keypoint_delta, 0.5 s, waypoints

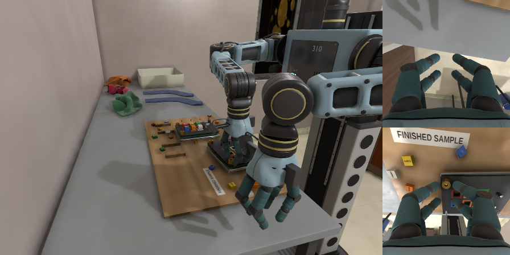R 138 347 587, 5 100 2, -35 0 94, 22, tips 18 -19 131, 19 19 131, -19 19 131, -19 -19 131. L 139 311 323, 0 100 0, 91 0 42, 22, tips 19 19 131, 19 -19 131, -19 -19 131, -19 19 131. Base. Camera 403, 0 39 92, 100 0 0

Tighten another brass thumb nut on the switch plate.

R488500508518500550454500466t500500500i500500500m500500500r500501500 L500500501496500497504500501t500501500i500500500m500500500r500500500 B500500500
